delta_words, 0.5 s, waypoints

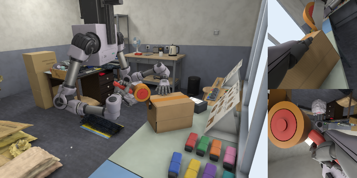R -30 301 963, 53 -67 53, -22 50 84, 0, tips 28 74 98, 24 86 123, 5 29 75, -10 26 72, -24 24 58. L 197 498 1154, -6 95 -31, 19 32 93, 29, tips 55 -104 74, 30 -143 98, 5 -153 102, -20 -144 98, -44 -122 86. Base. Camera 646, -1 35 94, 100 3 0

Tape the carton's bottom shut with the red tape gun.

R right 34 up 13 away 9 tipnear 2 tipleft 7t500513489i500495501m500499499r500500500l500501494 L left 2 down 6 away 2 tipaway 2 cw 1 close 15t500499500i500500499m500509510r500502502l500501500 B500500500
